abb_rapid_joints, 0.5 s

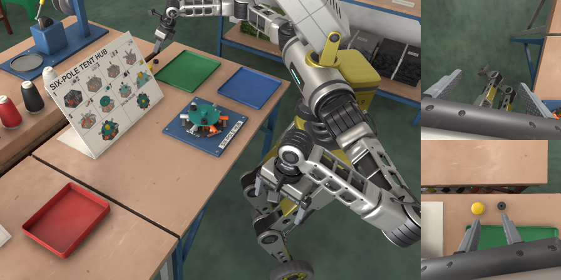R joints 77 74 -81 66 -100 66 21, 500 -597 111, 33 -17 -93, -46 -89 0, 40. L joints 139 95 -112 129 -76 113 -106, 271 377 240, 0 0 -100, 60 -80 0, 110. Torso joints 391. Base. Camera 558 859 997, -15 -68 -71, -98 18 4
T_ROB_R: MoveAbsJ [77.4,74.0,-80.7,66.4,-100.0,65.6,21.5], vmax, fine, tool0;
T_ROB_R: g_MoveTo 40.4;
T_ROB_L: MoveAbsJ [139.0,95.5,-112.5,128.7,-76.0,113.0,-105.9], vmax, fine, tool0;
T_ROB_L: g_MoveTo 110.0;
Set_torso [390.6];
Set_base [0.0,0.0,0.0];

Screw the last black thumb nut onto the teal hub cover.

T_ROB_R: MoveAbsJ [70.9,67.7,-79.6,49.2,-93.8,55.8,7.3], vmax, fine, tool0;
